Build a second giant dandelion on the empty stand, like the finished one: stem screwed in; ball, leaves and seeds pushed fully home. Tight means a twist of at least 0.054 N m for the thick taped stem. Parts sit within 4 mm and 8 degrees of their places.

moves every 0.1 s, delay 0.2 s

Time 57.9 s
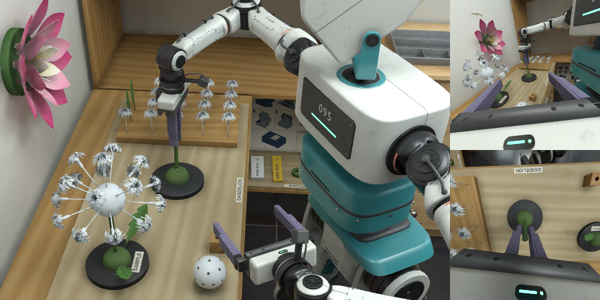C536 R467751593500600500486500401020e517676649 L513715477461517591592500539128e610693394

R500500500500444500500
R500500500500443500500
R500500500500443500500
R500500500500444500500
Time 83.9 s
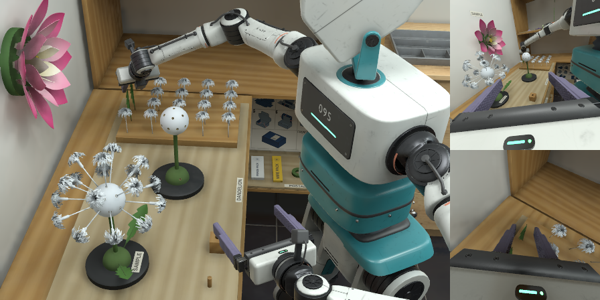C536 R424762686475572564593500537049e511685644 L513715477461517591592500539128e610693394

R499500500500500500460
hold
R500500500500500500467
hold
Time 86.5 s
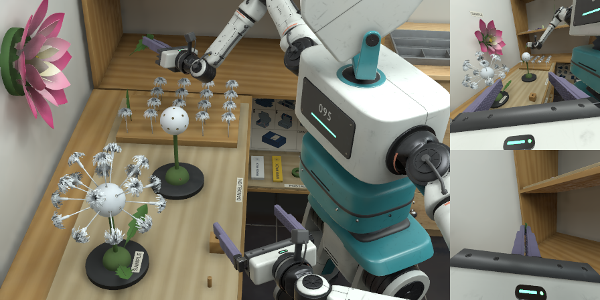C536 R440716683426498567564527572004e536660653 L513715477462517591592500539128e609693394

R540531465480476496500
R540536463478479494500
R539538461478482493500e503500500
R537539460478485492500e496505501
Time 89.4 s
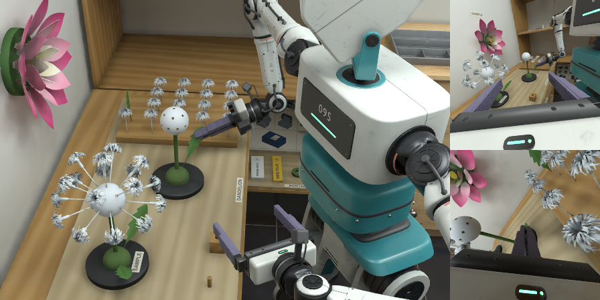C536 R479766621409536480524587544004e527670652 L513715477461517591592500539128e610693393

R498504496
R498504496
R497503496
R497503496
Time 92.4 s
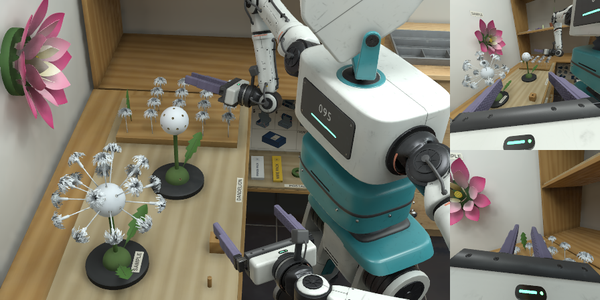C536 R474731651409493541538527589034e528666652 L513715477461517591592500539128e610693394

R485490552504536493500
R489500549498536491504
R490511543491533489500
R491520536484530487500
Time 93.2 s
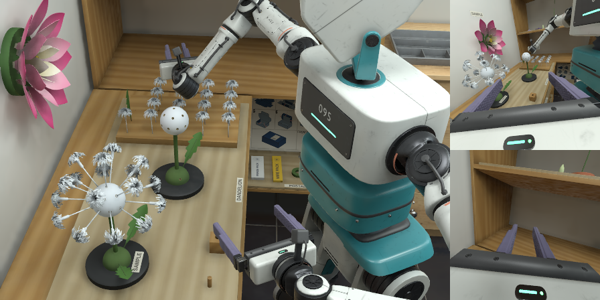C536 R461728693486509599599494514042e523675651 L513715477461517591592500539128e610693394

R473533485464503490500
R469528477463499492503
R464520469463494496500
R461512463464491499500
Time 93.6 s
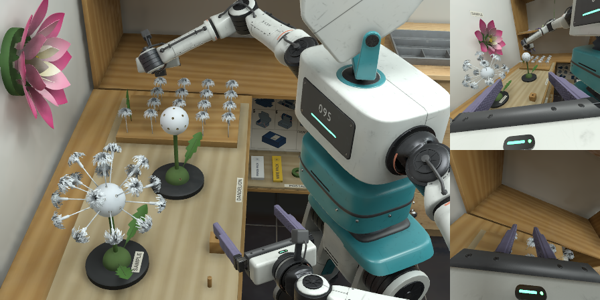C536 R453741693507550586598481503045e516680648 L513715477461517591592500539128e610693393

R460503460466488502500e483501489
R460497459469486504500e481499487
R467497467476488505500e484499488
R477502478484492505500
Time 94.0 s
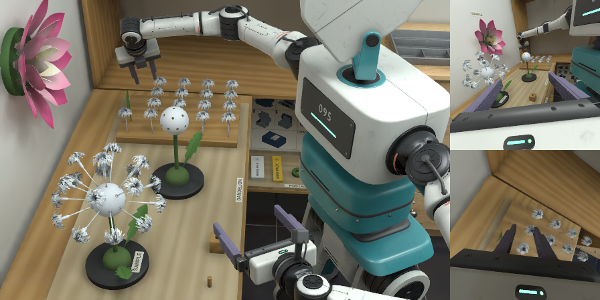C536 R435749677503591542595485526048e508682643 L513715477461517591592500539128e610693394

R487512491492495503500
R494523500497498501500
R498526504
R499521504
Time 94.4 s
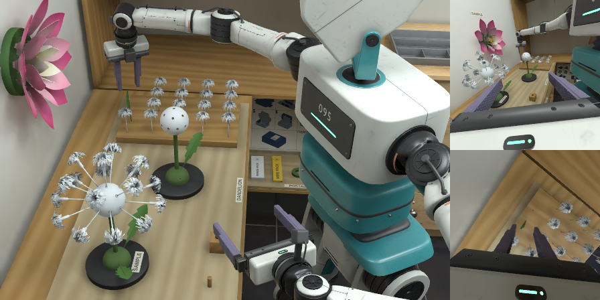C536 R424750666493598516591500541048e502682638 L513715477461517591592500539128e609693394

R500512503
hold
hold
R499500500
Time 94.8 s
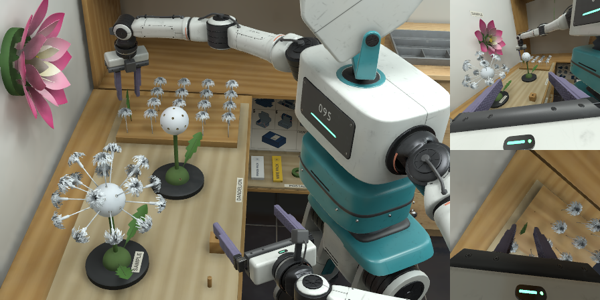C536 R423759668493599516591500541048e500685636 L513715477461517591592500539128e610693394

hold
R499500500500500500460
R500500500500500500460
R500500500500500500460
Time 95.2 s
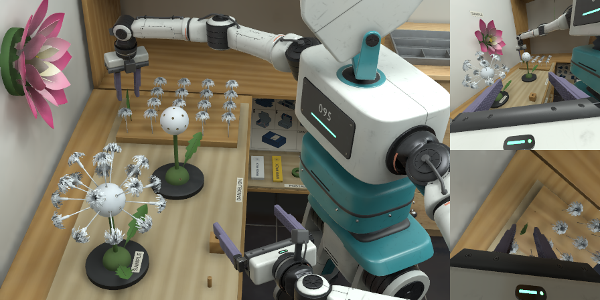C536 R423759668493598516591500541048e499686635 L513715477461517591592500539128e610693394

hold
R500500500500500500471
hold
hold
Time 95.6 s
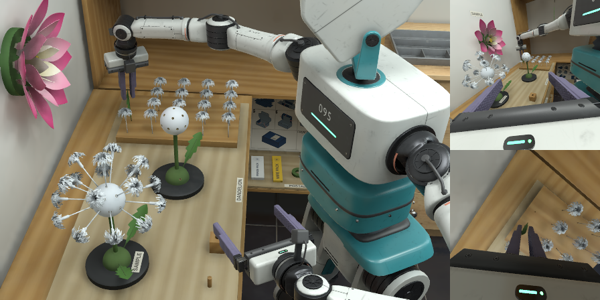C536 R423759668493598516591500541007e499686635 L513715477461517591592500539128e610693394

hold
hold
hold
R499492500
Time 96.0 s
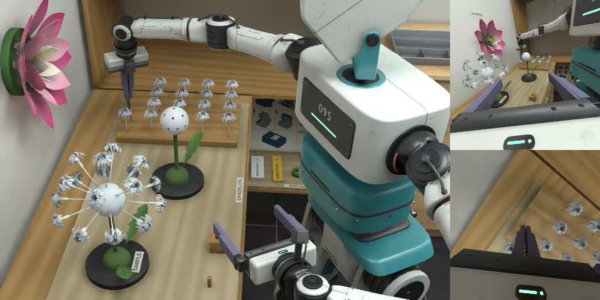C536 R423759668493598516591500541003e499686635 L513715477461517591592500539128e609693394

R499483500
R500470500
R499460498500501501500
R497451492500504500500
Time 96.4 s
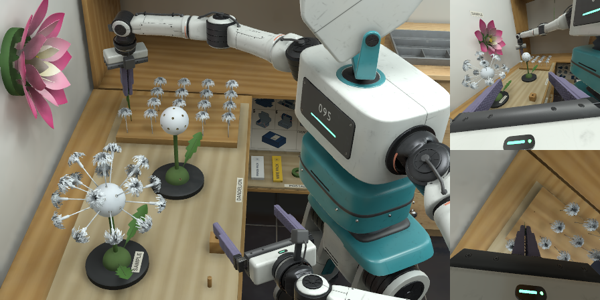C536 R423754668493598516591500541003e499685636 L513715477461517591592500539128e609693394

R495445484499506499500
R494445475499509498500
R496447467499511497500
R500454458500513497500
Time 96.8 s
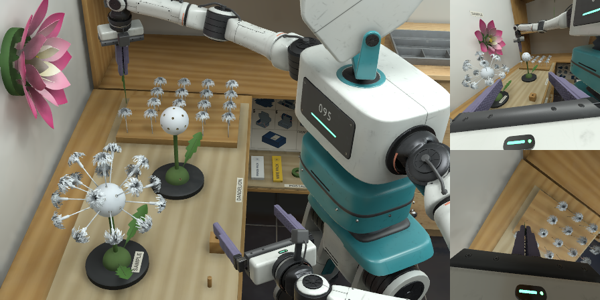C536 R421732663494599515594501535003e498679635 L513715477461517591592500539128e610693394

R503462451501514497500
R507473452501512497500e494493491
R509481456501511498500e497491496
R512487457502511498500e502486500
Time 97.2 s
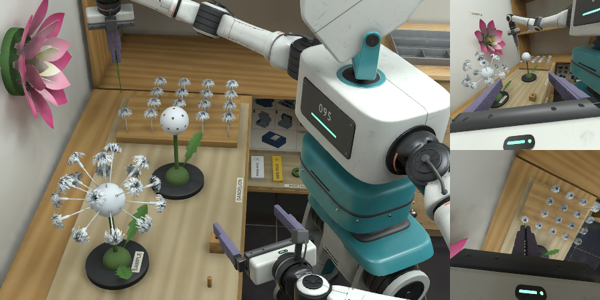C536 R421713644500599516599498516003e492673628 L513715477462517591592500539128e609693394

R515491453502511498500e503480501
R519495449502512498500e503479500 L500500500
R524499446503513498500e501481497
R528504444504513498500e499484494
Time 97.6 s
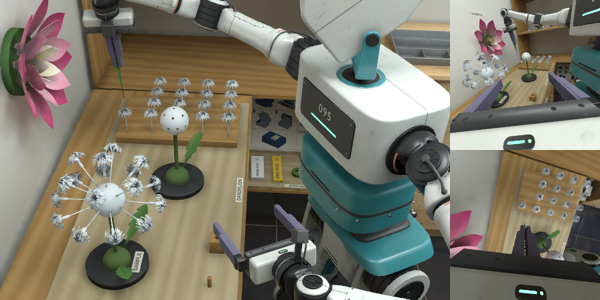C536 R427707624505598520600495500003e492667627 L513715477462517591592500539128e609693394

R530508443505513498500e497487491
R531511445506513499500e494487487
R532514446506513500500e493483483
R534518448507513501500e491486480
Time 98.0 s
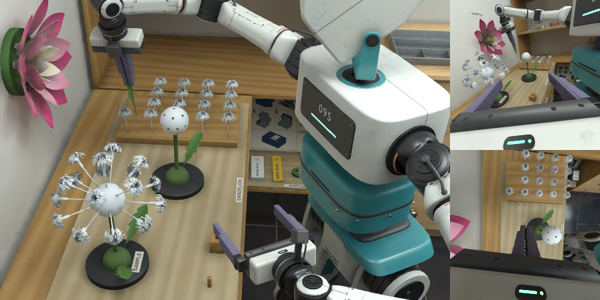C536 R439708600510596527598495480003e492660625 L513715478462517591592500539128e609693393

R535521450508512501500e488491476
R536524453508512502500e485496471
R536526454509513503500e484498466
R537529456510513505500e483500460
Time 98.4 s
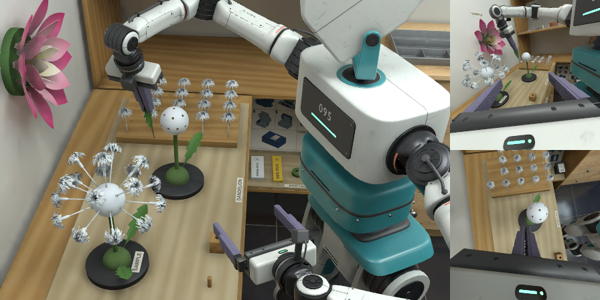C536 R453716578513592536593502462003e488654617 L513715478462517591592500539128e609693394

R537531458511512506500e484501455
R536533462512513508500
R536536465514514511500
R535539469515514515500
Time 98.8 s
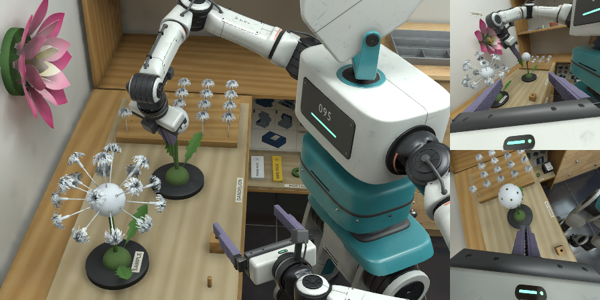C536 R469728560513586550583518447003e481653600 L513715478461517591592500539128e609693394

R532541475517514519500
R525541484518514524500
R515538495518513528500e508527439
R503532509516510530500e510523454
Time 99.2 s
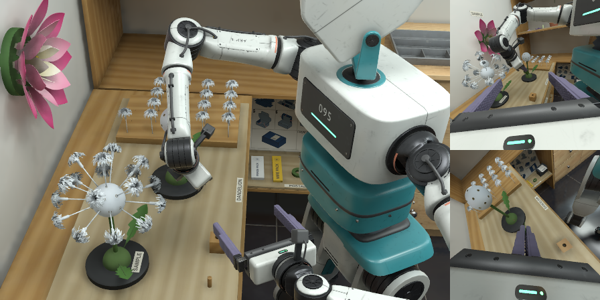C536 R483746547505573568562551441003e477660572 L513715478461517591592500539128e609693393

R491525523514507530500e507520474
R486519529509505523500e501519493
R489514525504502512500e497512506
R493510517e496506510
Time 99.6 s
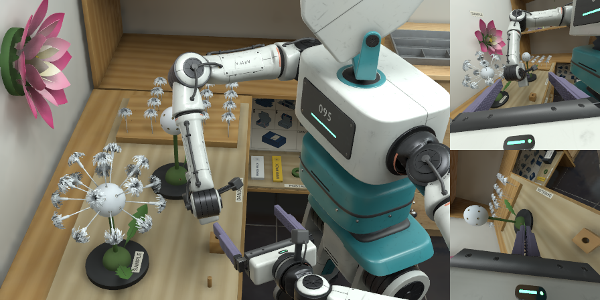C536 R484758552490554583528582450003e480671551 L513715477461517591592500539128e609693393

R497506509
R498503505
R498502505
R498502504
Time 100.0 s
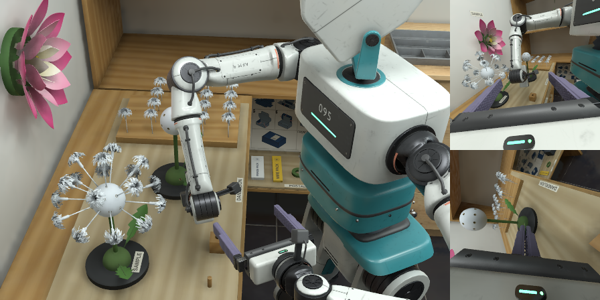C536 R480762560486550585518586453003e479675553 L513715478461517591592500539128e609693394

R499502503
R499502503
hold
R500500500
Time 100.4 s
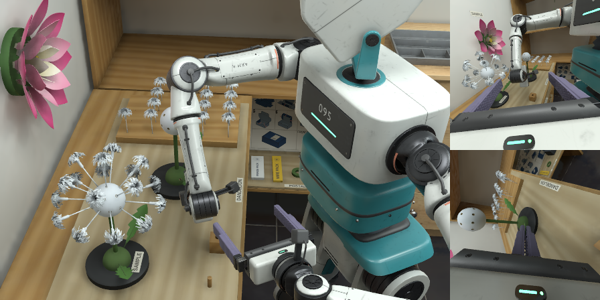C536 R480763562486550585518586453003e479675555 L513715478461517591592500539128e609693394

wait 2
R500501501
R499502503
R498503505500501500500
R498503505
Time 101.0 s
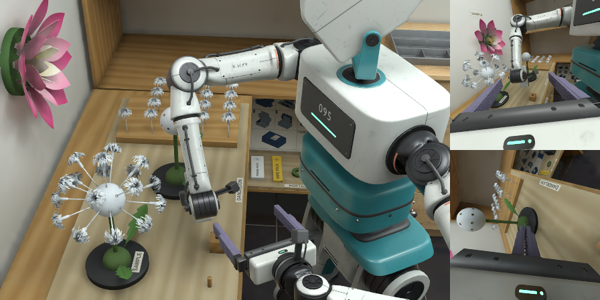C536 R479764562486550585518586453003e479676555 L513715478461517591592500539128e609693394

R498502504
R499502504
R499503504
R499504504
